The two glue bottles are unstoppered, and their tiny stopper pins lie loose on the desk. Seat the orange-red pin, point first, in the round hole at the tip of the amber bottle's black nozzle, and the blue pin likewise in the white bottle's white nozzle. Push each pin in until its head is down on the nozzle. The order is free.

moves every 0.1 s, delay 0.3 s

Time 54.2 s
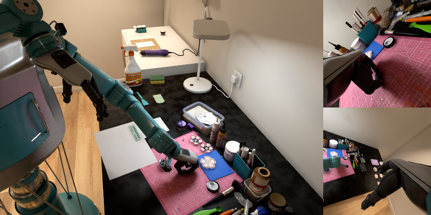C537 R455578356500600500586500450096t515488623i521606624m504606625e400534303 L526690392500600500403500474000t517463606i519448608m507456570e457626442

L502485501505514499500
L503488501505516499500
L503491502506517499500
L503493502506518500500
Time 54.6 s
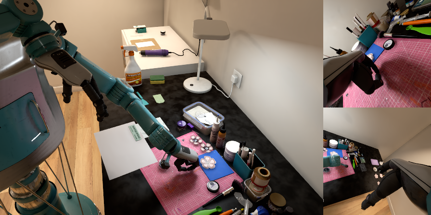C537 R455578356500600500586500450096t515488623i521606624m504606625e400534303 L526686393500600503401501484000t517464606i519448608m507456569e458625445

L503493502506517500500
L503492502505517499500
L503493502505517499500
L503493502506517499500
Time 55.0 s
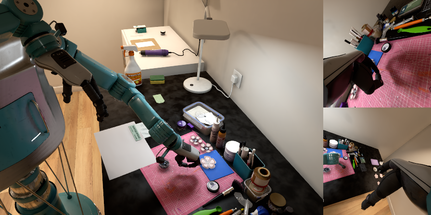C537 R455578356500600500586500450096t515488623i521606624m504606625e400534303 L528682394503599511400502508000t517464606i519448608m507456569e459622449

L503493502506516499500
L502494501504514500500
L501496502503511500500
L501497501503508500500
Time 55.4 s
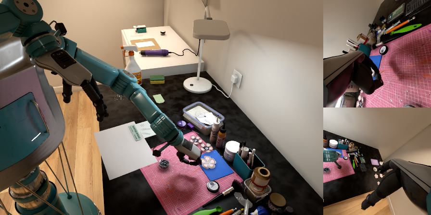C537 R455578356500600500586500450096t515488623i521606624m504606625e400534303 L529679395508598518405502533000t517464606i519448608m507456569e461619453

L501498501502506500500
hold
hold
hold
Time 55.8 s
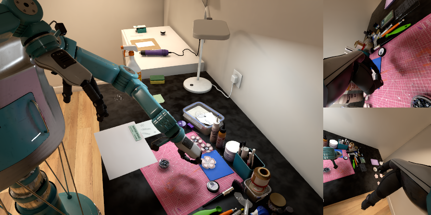C537 R455578356500600500586500450096t515488623i521606624m504606625e400534303 L530677395512597522412500548000t517464606i519448608m507456569e462616456

L502496501502501498500
L505492504505502495500
L508488507509503492500
L511485509511503490500e505493501
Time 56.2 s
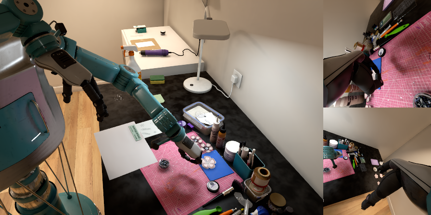C537 R455578356500600500586500450096t515488623i521606624m504606625e400534303 L530676396513597522414500551000t517464606i519448608m507456569e462616456

L513483510513504489500t501497499i501502500
L513482511513505488500
L512482511513505488500
L513482511513504488500
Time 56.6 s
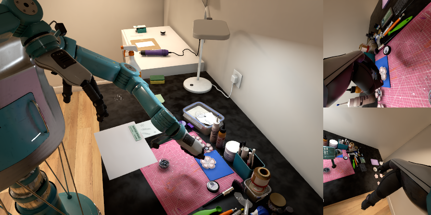C537 R455578356500600500586500450096t515488623i521606624m504606625e400535303 L535671399525591534416503555000t517464606i519448608m507456569e463614457

L513483510514504488500
L513483511514505488500i500503498
L513483511513505488500
L514483512513505488500
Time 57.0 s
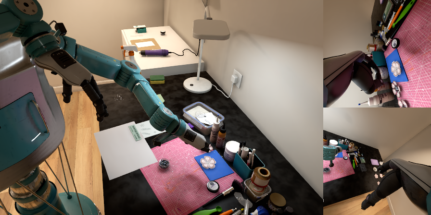C537 R455578356500600500586500450096t515488623i521606624m504606625e400535303 L541663404543577547421506561000t518463606i520448609m507456569e464612458

L513484511513505488500
L513483512513504488500
L513483512514504488500
L514484512514505488500
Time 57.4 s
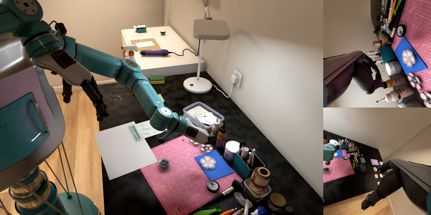C537 R455578356500600500586500450096t515488623i521606624m504606625e400535303 L547655409558558557427507568000t518463606i520448609m507456569e465610459

L515486512513505488500
L517488514513505488500e501494504
L519491516513504488500
L521495517512504489500
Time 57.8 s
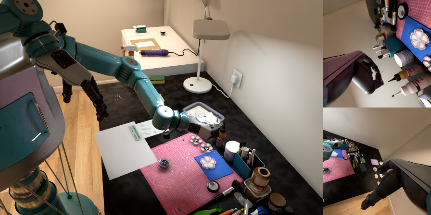C537 R455578356500600500586500450096t515488623i521606624m504606625e400535303 L553647414571535562433505574000t518463606i520448609m507456569e465609460

L520501516510504491500
L520504516509504492500
L516505513507503494500
L512505509504502496500
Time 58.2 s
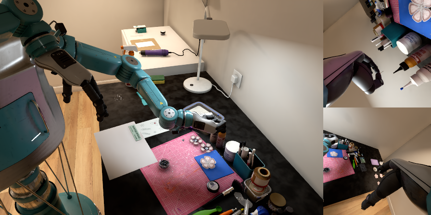C537 R455578356500600500586500450096t515488623i521606624m504606625e400534303 L563643422579509561439502579000t518463606i520448609m507456569e465608461

L506503504
hold
hold
hold
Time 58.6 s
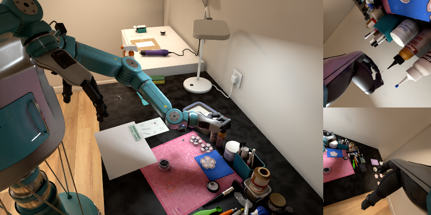C537 R455578356500600500586500450096t515488623i521606624m504606625e400534303 L568644425581500559441500581000t518463606i520448609m507456569e465609459

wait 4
L500501501498500500500
L500502501496500500500
L501502501495499500500
L501502501495499499500
L500503501496500499500
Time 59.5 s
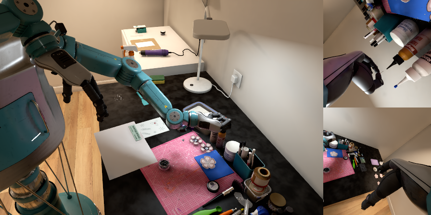C537 R455578356500600500586500450096t515488623i521606624m504606625e400534303 L568645426581501559441502581000t518463606i520448609m507456569e465609459

L500503501
L500502501499500500500
hold
L500500500
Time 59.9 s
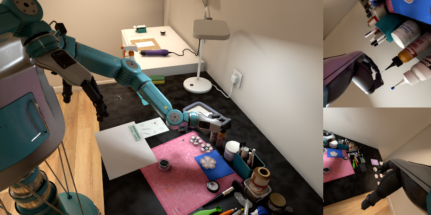C537 R455578356500600500586500450096t515488623i521606624m504606625e400534303 L568646426581504559441507580000t518463606i520448609m507456569e465610458

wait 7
L500500500499500501500
L500501500498500501500
hold
hold
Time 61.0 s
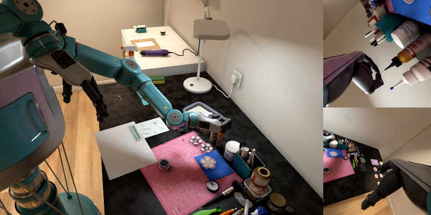C537 R455578356500600500586500450096t515488623i521606624m504606625e400534303 L568646426581505559441508580000t518463606i520448609m507456569e465610458

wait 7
L500501500
hold
hold
hold
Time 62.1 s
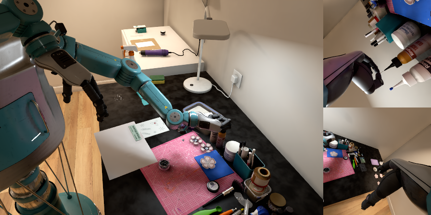C537 R455578356500600500586500450096t515488623i521606624m504606625e400534303 L568646426580506559441509580000t518463606i520448609m507456569e465610458

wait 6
L500501500
hold
hold
hold
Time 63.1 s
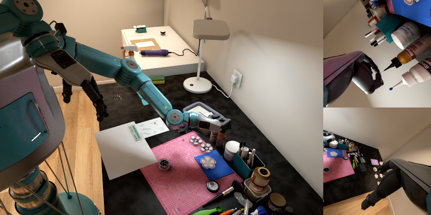C537 R455578356500600500586500450096t515488623i521606624m504606625e400534303 L568647426580506559441509580000t518463606i519448609m507456569e465611458

hold
hold
hold
hold
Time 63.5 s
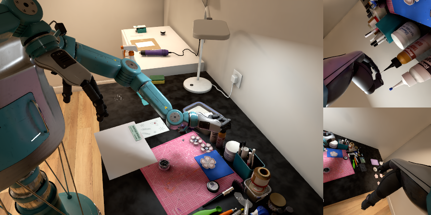C537 R455578356500600500586500450096t515488623i521606624m504606625e400534303 L568647426580506559441509580000t518463606i519448609m507456569e465611458

hold
L500498500
hold
L500499500500500499500
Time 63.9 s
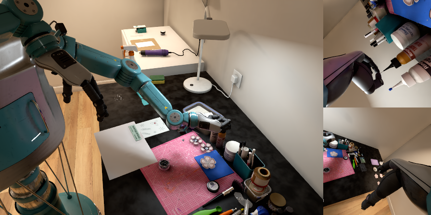C537 R455578356500600500586500450096t515488623i521606624m504606625e400534303 L568647426580507559441508580000t518463606i519448609m507456569e465611458

L499500500
hold
hold
hold
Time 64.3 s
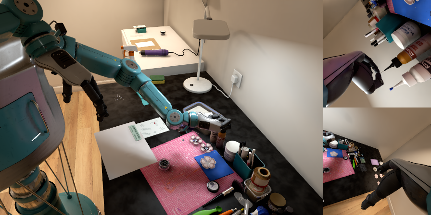C537 R455578356500600500586500450096t515488623i521606624m504606625e400534303 L568647426581506559441509580000t518463606i519448609m507456569e465611458

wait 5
L501500500499500502500
L501500500499500503500
hold
hold
hold
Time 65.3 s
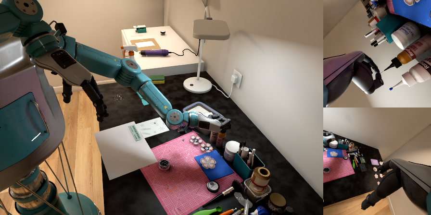C537 R455578356500600500586500450096t515488623i521606624m504606625e400534303 L568647426580508559441508580000t518463606i519448609m507456569e465610458

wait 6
L500501500
hold
hold
hold
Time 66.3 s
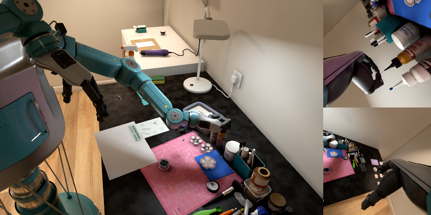C537 R455578356500600500586500450096t515488623i521606624m504606625e400534303 L568647426580508559441508580000t518463606i519448609m507456569e465610459

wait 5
L500501500
L500503500
L500504500500500501500
L500505500
L501505500
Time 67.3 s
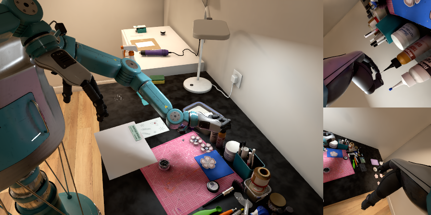C537 R455578356500600500586500450096t515488623i521606624m504606625e400534303 L568647426580508559441508580000t518463606i519448609m507456569e465610459

L500506500
L500505499
L500504500
L500502500499500501500
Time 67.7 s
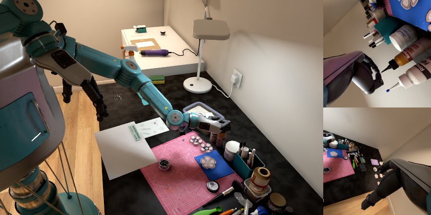C537 R455578356500600500586500450096t515488623i521606624m504606625e400534303 L568649426580509559440508580000t518463606i519448609m507456569e465611458

hold
L500500501500500500500
hold
hold
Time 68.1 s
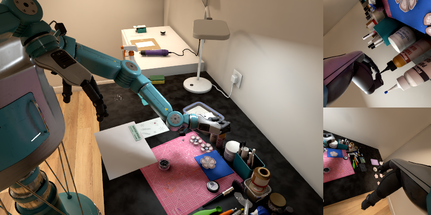C537 R455578356500600500586500450096t515488623i521606624m504606625e400534303 L568650426580510559440508580000t518463606i519448609m507456569e465612457

hold
Lt500499500i500502499
Lt499500500i500501500
Lt500501500i500499500
Lt500502500i500498500
Lt501503500i500497500
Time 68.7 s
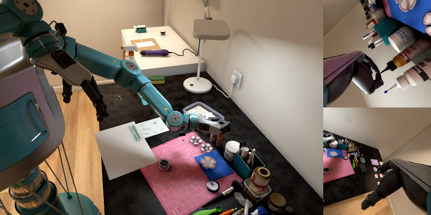C537 R455578356500600500586500450096t515488623i521606624m504606625e400534303 L568650426580510559440508580000t518463607i519448609m507456569e465612457

Lt500504500i500496500
Lt500505501i499492500m500500502
Lt500502500m500500504
Lt500499500m500500504
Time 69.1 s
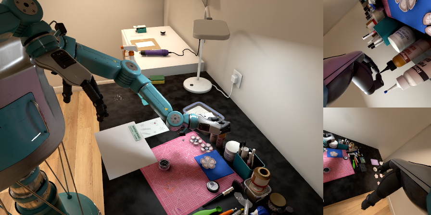C537 R455578356500600500586500450096t515488623i521606624m504606625e400534303 L568651426580510559440508580000t518465607i519446609m507456569e465612457

Li499499499m500500503
L500498500
L500493500m500500501
L499490503
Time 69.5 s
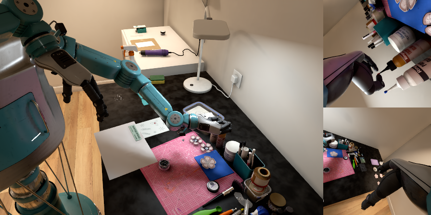C537 R455578356500600500586500450096t515488623i521606624m504606625e400534303 L568651426580510559440508580005t518467607i518439609m507457572e465612457

L498492507
L497496510
L497499510
L498500506
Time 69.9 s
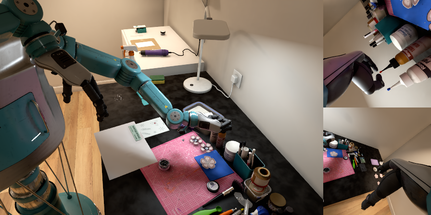C537 R455578356500600500586500450096t515488623i521606624m504606625e400534303 L568648427580510559440508580004t518467607i518439608m507457574e465611459

L499500503
hold
hold
hold
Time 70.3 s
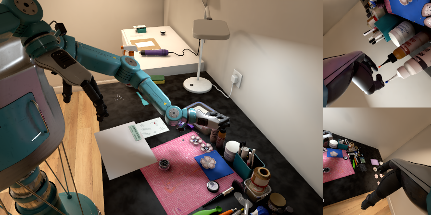C537 R455578356500600500586500450096t515488623i521606624m504606625e400534303 L567647431580510559440508580004t518467607i518439608m507457574e464609462

L500501500
L500502500
L500502500
L500502500
L500503500
L500503500
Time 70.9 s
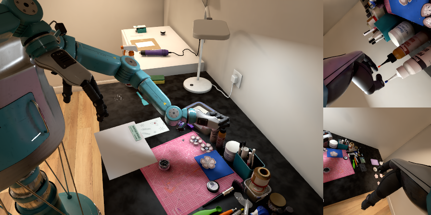C537 R455578356500600500586500450096t515488623i521606624m504606625e400534303 L567647431580510559440508580004t518467607i518439608m507457574e464609463

L500503499
L500503499
L500500500
hold
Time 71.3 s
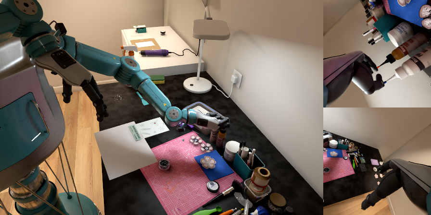C537 R455578356500600500586500450096t515488623i521606624m504606625e400534303 L567648431580510559440508580004t518467607i518439608m507457574e464610462

hold
hold
hold
hold
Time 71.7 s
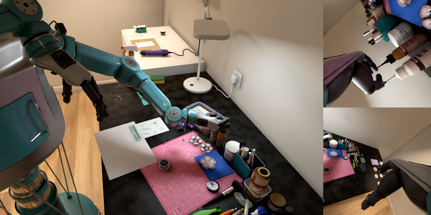C537 R455578356500600500586500450096t515488623i521606624m504606625e400534303 L567648431580510559440508580004t518467607i518439608m507457574e464610462

L500500500i500501500
L500499500
L500498500
L501497500
L501496500
L500495500
hold
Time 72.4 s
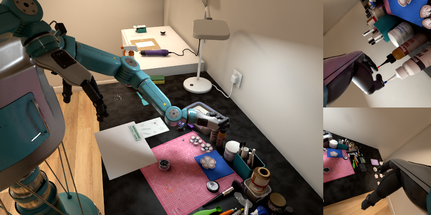C537 R455578356500600500586500450096t515488623i521606624m504606625e400534303 L567648431580510559441508580004t518467607i518439608m507457574e464610462

hold
hold
L495493496t500503500i500497500
L488486491t499507501i499493500
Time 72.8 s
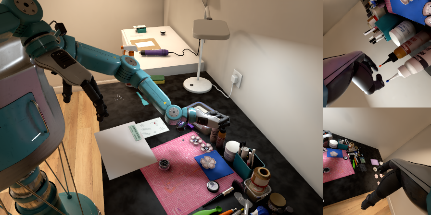C537 R455578356500600500586500450096t515488623i521606624m504606625e400534303 L567646431580510559440508580003t518467607i518439608m507457574e464609463

L477481484
L469481478t499505500
L469482477t500502499
L473485480
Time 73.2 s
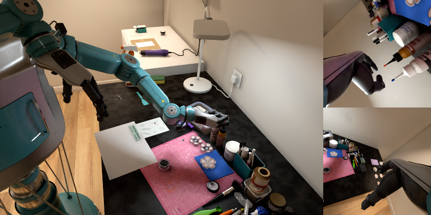C537 R455578356500600500586500450096t515488623i521606624m504606625e400534303 L563643428580510559441508580010t517471607i518435608m507457574e463608465

L480489485
L487493490
L494496495
hold
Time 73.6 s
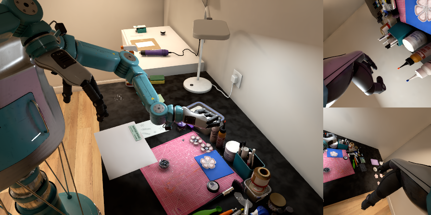C537 R455578356500600500586500450096t515488623i521606624m504606625e400534303 L551636419580510559441508580014t517474606i517433608m507457574e462607469

L500500500
hold
hold
hold
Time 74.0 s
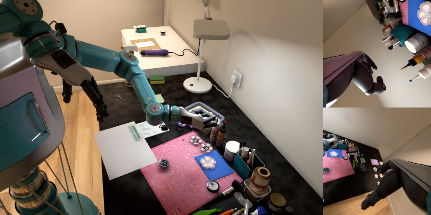C537 R455578356500600500586500450096t515488623i521606624m504606625e400534303 L549634417580510559440508580014t517474606i517433608m507457574e462607469

hold
hold
hold
hold
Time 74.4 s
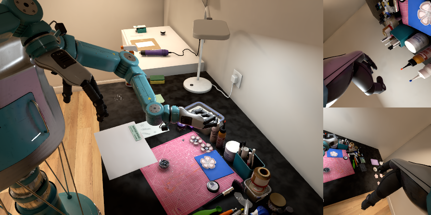C537 R455578356500600500586500450096t515488623i521606624m504606625e400534303 L549634417580510559440508580014t517474606i517433608m507457574e462607469

hold
hold
hold
hold
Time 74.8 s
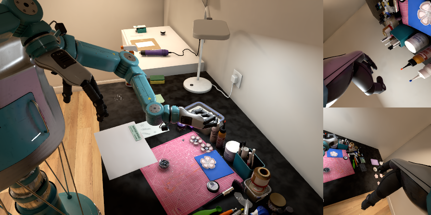C537 R455578356500600500586500450096t515488623i521606624m504606625e400534303 L549634417580510559440508580014t517474606i517433608m507457574e462607469

done
